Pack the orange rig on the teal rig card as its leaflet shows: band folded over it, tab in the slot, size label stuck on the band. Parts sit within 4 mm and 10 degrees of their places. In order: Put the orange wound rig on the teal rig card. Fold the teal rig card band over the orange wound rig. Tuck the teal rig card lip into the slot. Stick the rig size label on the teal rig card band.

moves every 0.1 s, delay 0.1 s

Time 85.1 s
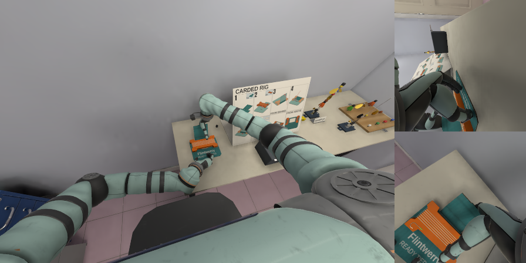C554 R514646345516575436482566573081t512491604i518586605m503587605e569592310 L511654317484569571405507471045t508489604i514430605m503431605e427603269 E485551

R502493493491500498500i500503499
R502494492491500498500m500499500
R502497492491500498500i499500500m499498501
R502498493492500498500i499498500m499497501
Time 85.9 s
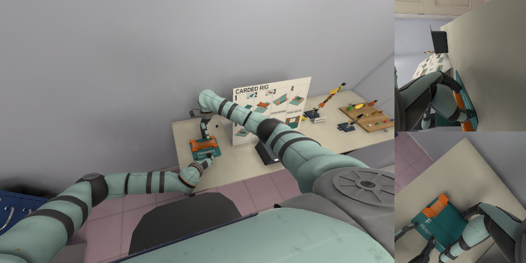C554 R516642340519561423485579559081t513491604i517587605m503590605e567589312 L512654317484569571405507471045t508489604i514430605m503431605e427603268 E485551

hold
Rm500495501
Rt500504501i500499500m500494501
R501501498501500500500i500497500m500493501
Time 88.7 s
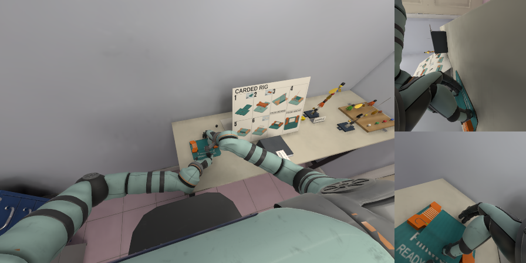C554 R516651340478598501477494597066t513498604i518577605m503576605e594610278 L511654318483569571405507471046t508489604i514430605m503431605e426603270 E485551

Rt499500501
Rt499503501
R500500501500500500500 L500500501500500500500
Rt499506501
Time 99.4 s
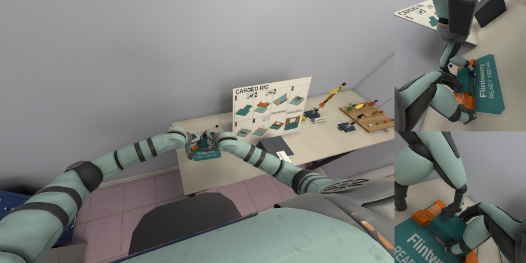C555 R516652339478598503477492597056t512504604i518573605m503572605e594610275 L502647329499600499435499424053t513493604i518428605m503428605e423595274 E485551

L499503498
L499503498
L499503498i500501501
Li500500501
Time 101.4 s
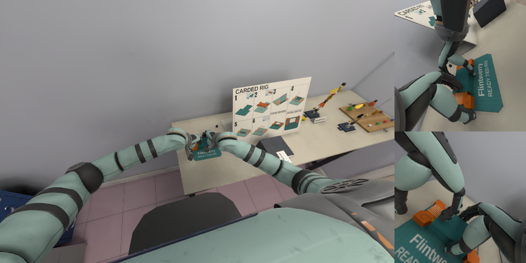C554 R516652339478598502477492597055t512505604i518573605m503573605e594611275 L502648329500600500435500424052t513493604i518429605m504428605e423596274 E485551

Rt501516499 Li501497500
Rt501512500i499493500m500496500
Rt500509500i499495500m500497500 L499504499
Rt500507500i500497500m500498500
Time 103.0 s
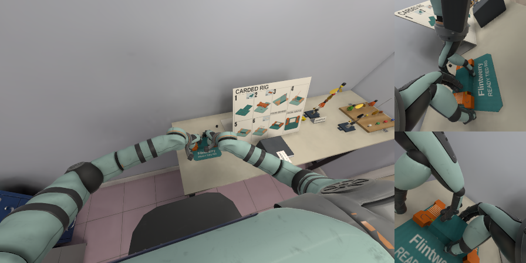C554 R516652339478598502477492597056t512505604i518573605m503573605e594611275 L502648329500600500435500424052t513493604i518428606m503428605e423595274 E485551

Lm500499500
L500502498
L500503498
L500504499
L500505499i500497499
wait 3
L500503499
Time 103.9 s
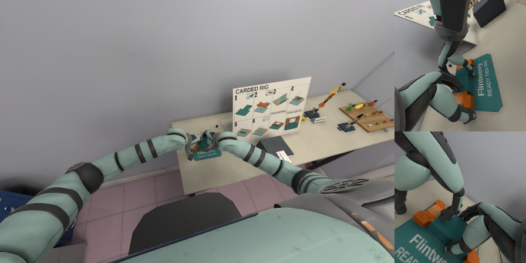C554 R516652339478598502477492597056t512505604i518573605m503573605e594610275 L502648329500600500435500424053t513493604i518428605m503428605e423596274 E485551

L500502498i500497501
L500501498
L500501499m501500501
L500501499
hold
L500500499i501498500m500501500
hold
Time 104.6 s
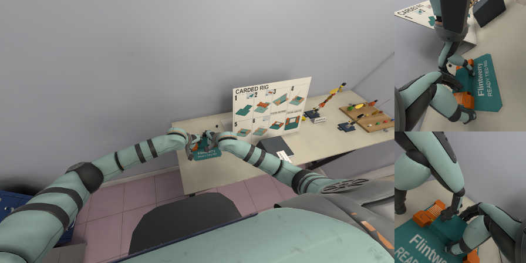C554 R516652339478598502477492597056t512505604i518573605m503573605e594610275 L502648329500600500435500424053t513493604i518427606m504428605e423595274 E485551

hold
hold
R499499500t501510500i500494500m500497500
R499499501t501514500i499492500m500495500
hold
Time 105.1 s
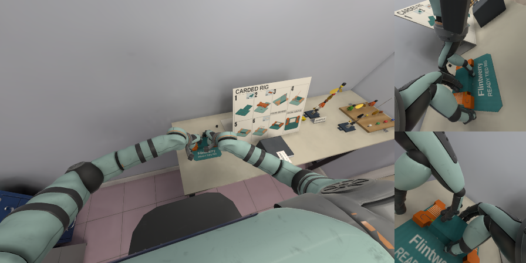C554 R516652340478598502477492597053t512506605i518572605m503572605e593610275 L502648329499600500435499424053t513493604i518427606m504428605e424595274 E485551

Rt501514499i499492500m500495500 Li500500499
Ri500492500
Li500501500
Li500501500
hold
L499501499
R500499499 L499502499
L499503498
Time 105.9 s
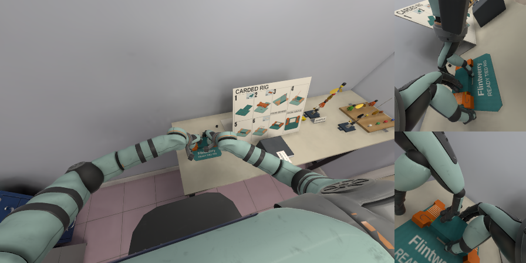C554 R516652340478597503477492597053t512507605i518572605m503572606e593610275 L502648329499600500434499424052t513493604i518428605m503428605e424595274 E485551

L499504498
hold
Li499501501
hold
Lm500500501
hold
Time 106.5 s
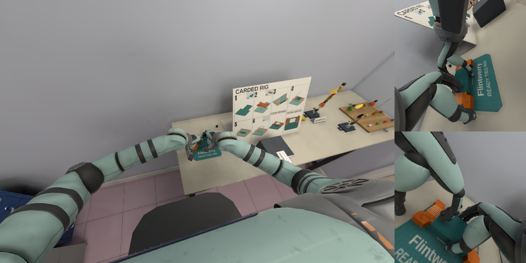C554 R516652340478598503477492597053t512507605i518572606m503572606e593611276 L502648329500600500434501425052t513493604i517428606m503429605e424596274 E485551

hold
Rt501506500i500496500m500498500 Lt500497500m500501500
Rt500501500i500499500m500499500 Lt500493500i500503500m500502500
Rt500499500i500501500m500501500 Lt500488500i500506500m500504500
Rt500498500i500502500m500502500 Lt500500501i500502500m500502500
Rt500498500i500502500m500503500 Lt500503500
Rt500497500i500503500m500503500 Lt500506500i501502500m501501500
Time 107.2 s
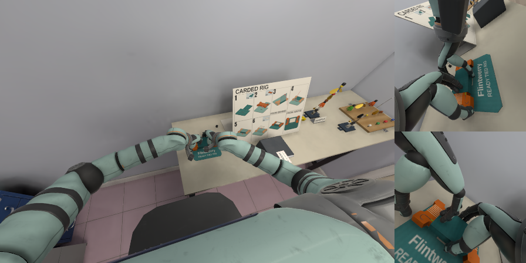C554 R516652340478598503477492597056t512505605i518574606m503574606e593610275 L502648329500600500434501425045t513487605i517429605m503430605e423596274 E485551

Rt500492500i500507500m500507500
Rt500491500i500506500
Rt500491500
Li500503500
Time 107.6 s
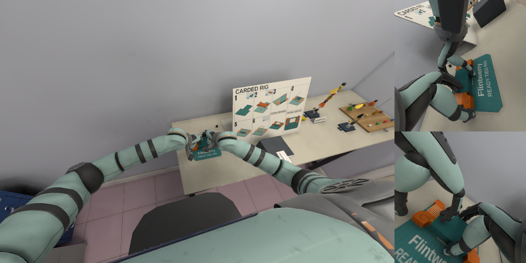C554 R516652340478598502477492597070t512497605i518580606m503580606e593610275 L502648329500600500434501424049t513491604i518429605m504429605e424596274 E485551

Rt500501500 Li500503500m500502501
R499499500
R499493500t500503500 L498503498
R500480499t500502500 L498500498i500503500
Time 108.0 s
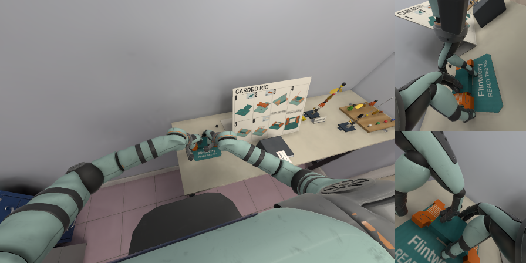C554 R516651340478597502477492597071t512497605i518581606m503581606e593610276 L502648329500600500434500424048t513491604i518430605m504430605e423596274 E485551

R505472496502501499500e508495503 L497497498499501501500i500503500
R513471490506502496500e513495495 L497493499i500501500
R523478484509504494500 L498490498499502500500i500499500
R531489479511506493500 L498488498i500498500m500499499
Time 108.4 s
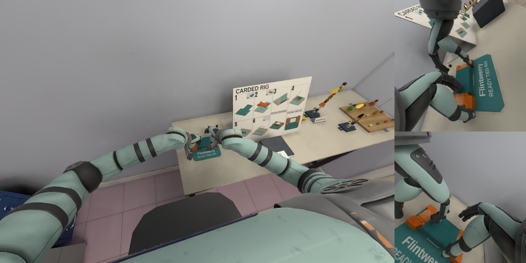C555 R522640336483598511480486597070t512498605i518581606m503581606e599608272 L501646329500600499433499426046t513491604i518432605m504432606e422594274 E485551

R535498477513507491500 L497488497500501500500e494492504
R537501477514507490500 L495489496500501500500
R537502477514507491500 L494491496500501500500
R536502477514507491500e519490461 L494491496
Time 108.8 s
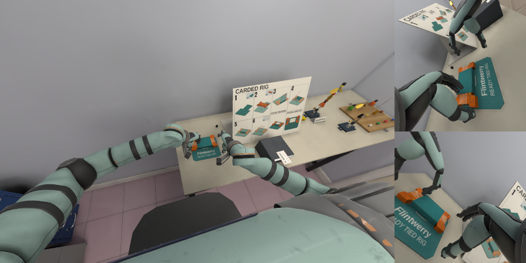C555 R538640328497595531487468594070t512498605i518581606m503581606e608607255 L500642328500600499432499427048t513491604i518431605m504430605e419592275 E485551

R536501476514507490500e517488464 L493492495
R537501476514507490500 L493493495
R537502477514507490500 L492494494
R536502477514507490500 L492493494
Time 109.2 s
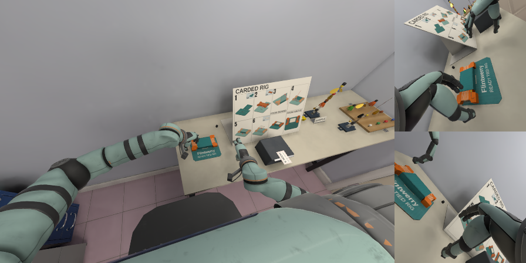C555 R555640319514586550491451587070t512498605i518581606m503581606e615601239 L496639326499600500432499427048t513491604i518431605m504430605e415591275 E485551

R536502477514507490500e508485469 L493493494
R536502477513507491500e506485473 L492494494
R537503477513507491500e504487473 L492494494
R537503477514507490500e501490475 L492494493
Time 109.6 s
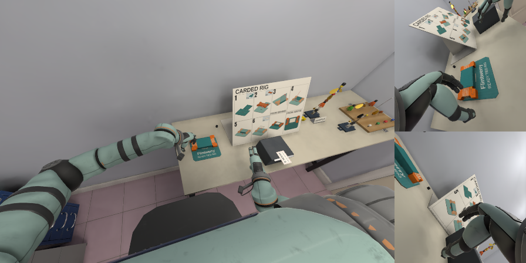C554 R572641310530571563492436576070t512498605i518581606m503581606e618594226 L493637324500600500432499427048t513491604i518431605m504430605e412590273 E485551

R536502477514507490500e498492477 L493494493
R536501477514507491500e496494478 L493494494
R535501479513507491500e494497480 L492494494
R532502481512507491500e492500483 L493494494
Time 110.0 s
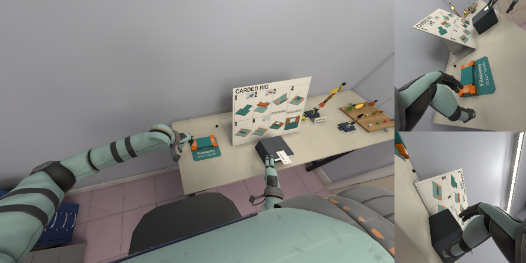C555 R588641301545552572489423562070t512498605i518581606m503581606e617591217 L490634321500600500432499427048t513491604i518431605m504430605e408589272 E485551

R526501484510506493500e492501487 L494495496
R519501487508504495500 L496496497
R512500492505503496500 L497497497
R505499496
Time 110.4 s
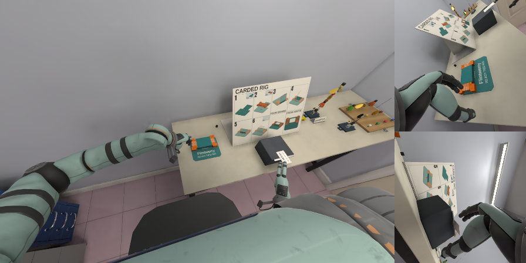C554 R598642296553539575486416553070t512498605i518581606m503581606e614591213 L488633320500600499432499427048t513491604i518431605m504430605e406588271 E485551

hold
hold
hold
R499496500e496499494 L500496500
R499489500e487496483 L500488500e501490499
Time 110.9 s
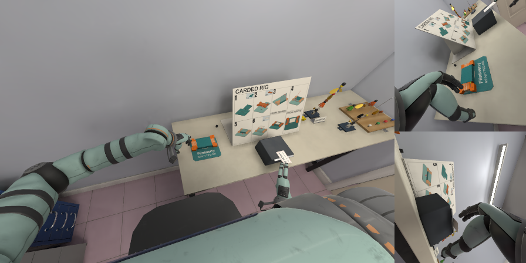C554 R598642296554539575486417553070t512498605i518581606m503581606e613592212 L488633320499600499432499427048t513491604i518431605m504430605e406588271 E485551

R500480499e482490477 L499480499e501481498
R500476498e482486478 L499476498e501477497
R499477498e484485482 L499477498e502477497
R499480499e486486487 L500481499e502479496
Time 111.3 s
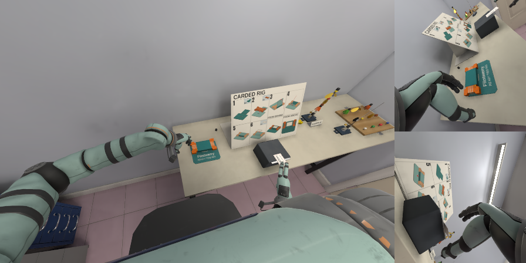C553 R597641299554539575486417553070t512498605i518581606m503581606e605596206 L488632324500600500432499427048t513491604i518431605m504430605e406589274 E485551

R500487499e487490491 L500488500e502485496
Re491497494
hold
hold
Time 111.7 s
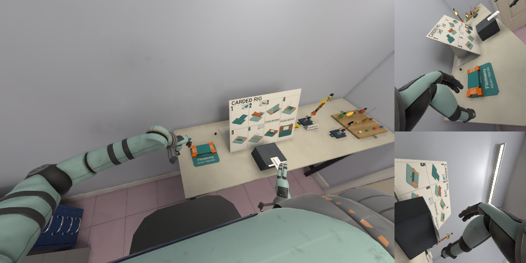C553 R597643300554539575486417553070t512498605i518581606m503581606e601597204 L487635324499600499432499427048t513491604i518431605m504430605e406588274 E485551

hold
L499498499
R501501502t500503500i500496500m500497500
R504507508t500509500i500491500m500491500
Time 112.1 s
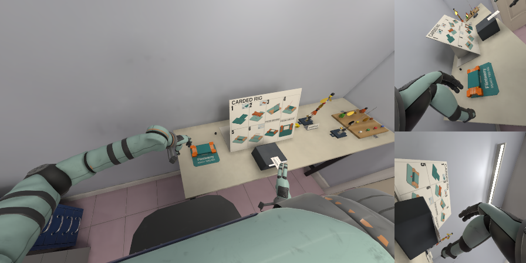C553 R597643300554539575486417553069t512498605i518580606m503581606e601597204 L487634324499600499432499427048t513491604i518431605m504430605e406588274 E485551

R508512514499500500500t500510500i500489500m500489500
R511511518t500510500i500489500m500489500
R510508518t500510500i500489500m500489500
R507503513t500509500i500495500m500495500
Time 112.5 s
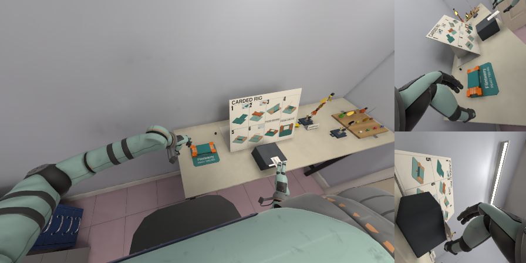C553 R601649307554539575486417554045t512510605i518567606m503568606e602601211 L487634324499600499432499427048t513491604i518431605m504430605e406588273 E485551

R504500507t500499500
R502499502t500502499i500496499m500497499
R500498500t500500499i500498500m500498500
Rt500501500m500499500
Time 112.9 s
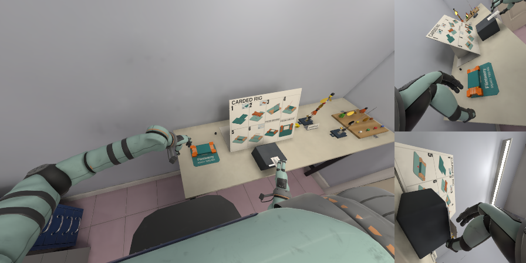C553 R603649310554539574486417554037t513513604i518562605m503563605e603602212 L487634324499600499432499427048t513491604i518431605m504430605e406588273 E485551

Rt501506500i500497500m500498500
Rt500504500i500496500m500495500
Rt500505500i500494500m500494500
Rt500504500i500495500m500494500
Rt500504500i500495500m500494500
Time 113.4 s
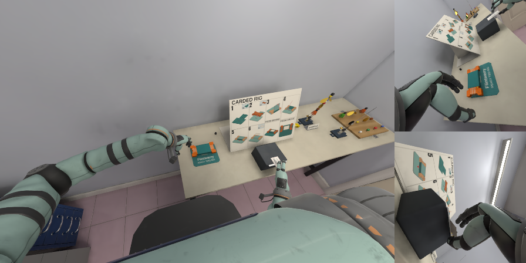C553 R603649309554539574486417554028t513518604i518558605m503559606e603602212 L487634324499600499432499427048t513491604i518431605m504430605e406588273 E485551

Rt500504500i500494500m500494500
Rt500504500i500495500m500494500
Rt500504500i500494500m500494500
Rt500505500i500494500m500494500
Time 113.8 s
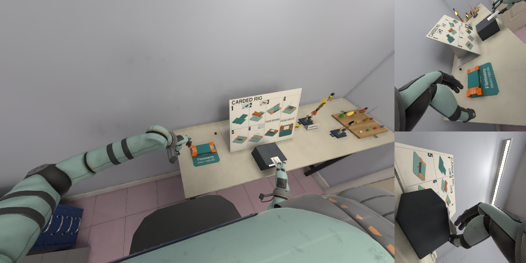C553 R603649309554539574486417554017t513522605i518552606m503552606e603602212 L487634324499600499432499427048t513491604i518431605m504430605e406588273 E485551

Rt500505500i500494500m500494500
Rt500505500i500494500m500494500
Rt500505500i500494500m500494500
Rt500505500m500496499
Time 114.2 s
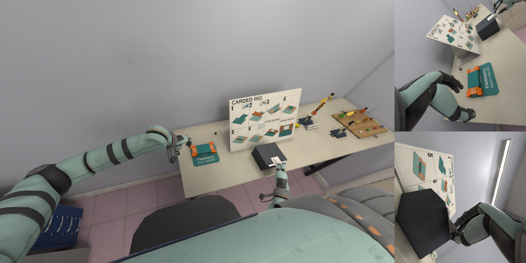C553 R603649309554539574486417554005t513527605i518545606m503545606e603602212 L487634324499600499432499427048t513491604i518431605m504430605e406588273 E485551

Rt500505500
Rt500505500
Rt500506499
Rt500504499i499494498
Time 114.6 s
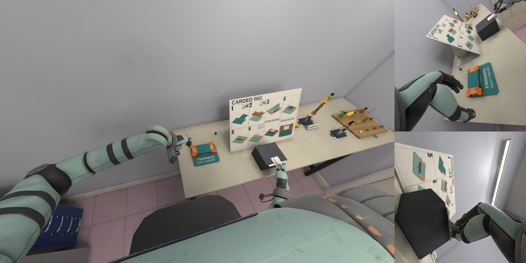C553 R603649310554539574486417554000t513531605i518543606m503542605e603602212 L487634324500600499432499427048t513491604i518431605m504430605e406588274 E485551

Rt501509496i499490496m500497499
Rt502515494i498486494m500495498
Rt502517493i498486493
Rt502516494i497486494
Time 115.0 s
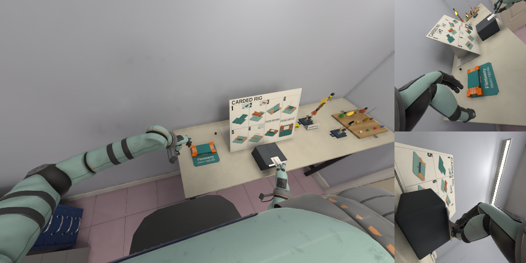C553 R603649310554539574486417554000t513533604i519542606m503541605e603602212 L487634324499600499432499427048t513491604i518431605m504430605e406588273 E485551

hold
Rm501496497
Rt501514494
hold
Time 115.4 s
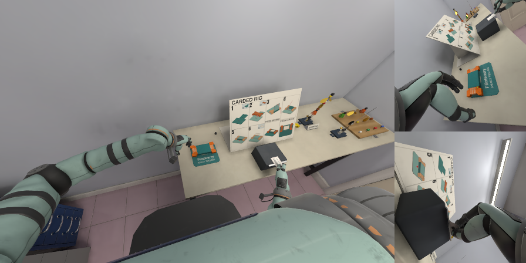C553 R603649310554539575486417554000t513533604i520542605m503541605e603602212 L487634324499600499432499427048t513491604i518431605m504430605e406588273 E485551

hold
R499497500496500499500
R499495500492500498500
R499493501490500498500
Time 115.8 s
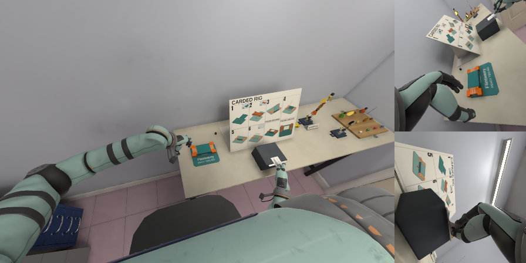C553 R603648310554542573485419557000t513533604i520541605m504541604e604600212 L487634324499600499432499427048t513491604i518431605m504430605e406588273 E485551

R499490502489500497500
R498489503489500497500t502511496i497493497m500496498
R498488503489500497500
R498487504490500497500
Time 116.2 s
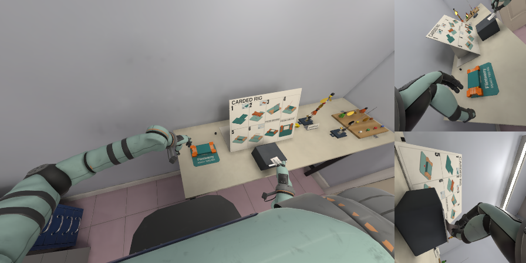C553 R602644311557552564482432571000t512532604i517540605m503542605e607596210 L487634324499600499432499427048t513491604i518431605m504430605e406588274 E485551

R498486503491500498500
R499482502492500498500
R499478501492500498500
R500475498491500498500t503512496
